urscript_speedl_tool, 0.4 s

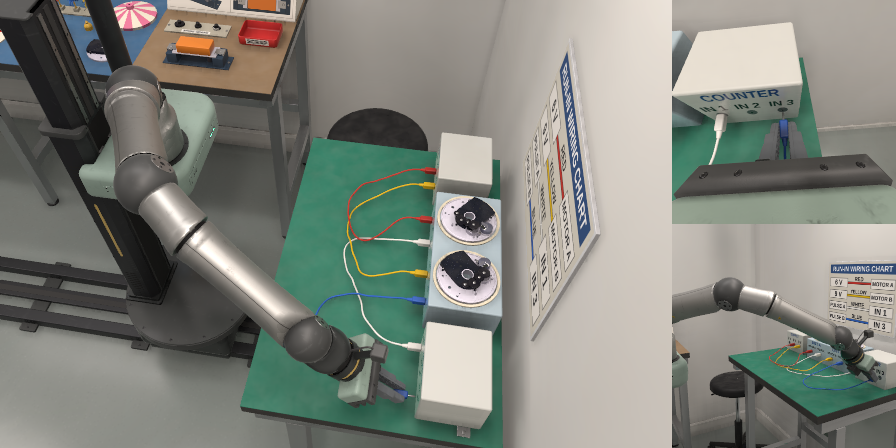R 113 993 384, 70 71 -12, -17 0 -99, 12. Camera 1042, 0 79 61, 100 0 0

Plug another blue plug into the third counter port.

speedl(in_tool([0.014, -0.002, 0.016, 0.00, 0.00, 0.00]), a=5)
rq_move(255)
